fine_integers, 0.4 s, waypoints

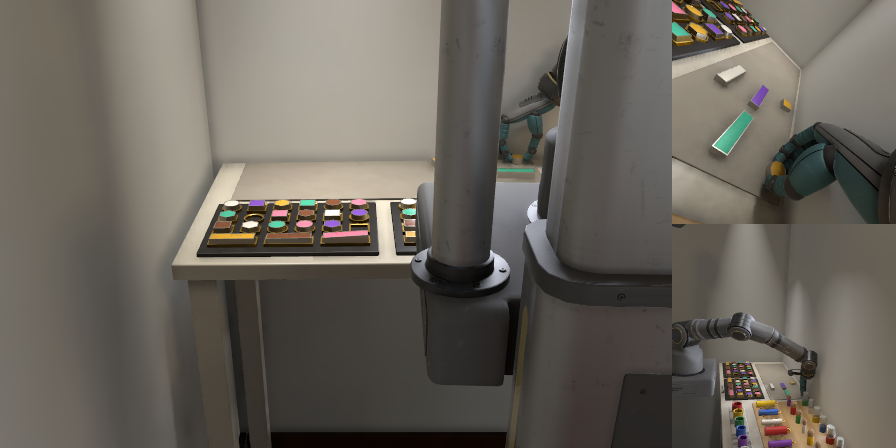R 570 -7 19, 0 0 -100, 22 98 0, 18, tips 13 23 105, 18 53 105, 3 54 105. Base. Camera -618 224 430, 91 7 -42, 7 -100 -2
56997,-651,1921,3402,31201,-39,1781,1287,2300,10455,1769,5310,10537,293,5373,10541,0,0,0

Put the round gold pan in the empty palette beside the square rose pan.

56655,4,4087,3404,31201,-35,281,1368,3368,10167,1692,4639,10343,393,4973,10441,-6,13,0
